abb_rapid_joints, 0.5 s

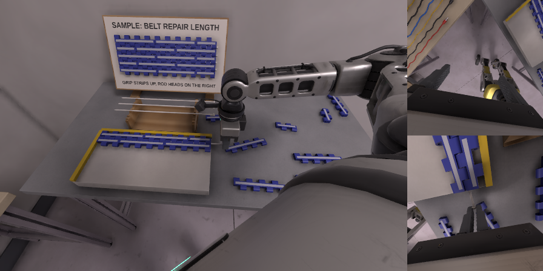R joints 60 68 -79 120 76 -81 -3, 339 -269 46, -7 5 -100, 81 -58 -8, 8. L joints -4 112 42 123 -50 105 -132, 270 300 371, 0 0 -100, 0 -100 0, 110. Torso joints 466. Base. Head -32 51. Camera 105 -40 483, 54 -33 -78, -53 -85 0
T_ROB_R: MoveAbsJ [59.9,67.9,-79.2,119.7,76.3,-80.8,-2.9], vmax, fine, tool0;
T_ROB_R: g_MoveTo 7.7;
T_ROB_L: MoveAbsJ [-4.4,112.0,41.6,123.2,-50.2,105.2,-132.1], vmax, fine, tool0;
T_ROB_L: g_MoveTo 110.0;
Set_torso [465.5];
Set_base [0.0,0.0,0.0];
Set_head [-31.7,50.9];

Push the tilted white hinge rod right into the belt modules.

T_ROB_R: MoveAbsJ [60.9,60.2,-79.6,118.9,70.2,-83.7,4.1], vmax, fine, tool0;
T_ROB_R: g_MoveTo 22.7;
T_ROB_L: MoveAbsJ [-4.4,112.0,41.6,123.1,-50.3,105.2,-132.2], vmax, fine, tool0;
Set_head [-31.6,50.9];
